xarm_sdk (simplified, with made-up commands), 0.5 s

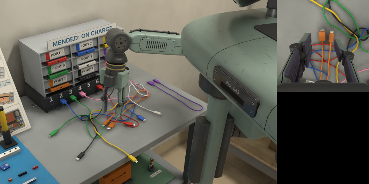R 557 237 68, -12 12 -99, 71 70 0, 46. Base. Camera -392 490 737, 80 -29 -52, -33 -94 2
arm.set_servo_cartesian([557.0, 236.6, 68.4, 179.9, -9.9, 134.6])
arm.set_gripper_position(327)
base.move(0.0, 0.0, 0.0)

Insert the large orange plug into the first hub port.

arm.set_servo_cartesian([560.2, 228.3, 68.3, 179.9, -10.1, 137.8])
base.move(-0.1, -0.1, 0.0)
